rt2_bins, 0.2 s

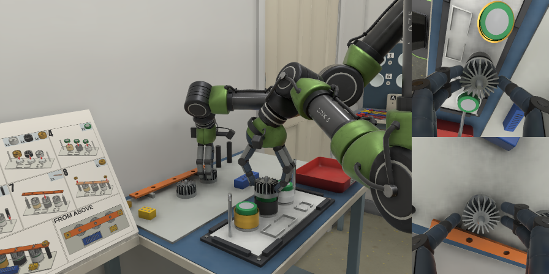R 640 -22 33, 0 0 -100, -50 87 0, 59, tips 0 -38 145, 12 38 147, -12 38 147. L 387 65 82, 0 0 -100, 98 21 0, 47, tips 0 32 145, 12 -32 146, -12 -32 146. Base. Camera 2 701 375, 64 -73 -24, -75 -66 -4

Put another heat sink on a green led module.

0 128 128 127 128 128 128 128 128 128 128 128 128 128 128 129 128 127 128 126 128 128 128 189 128 128 128 128 128 128 128 128 128 128 128 128
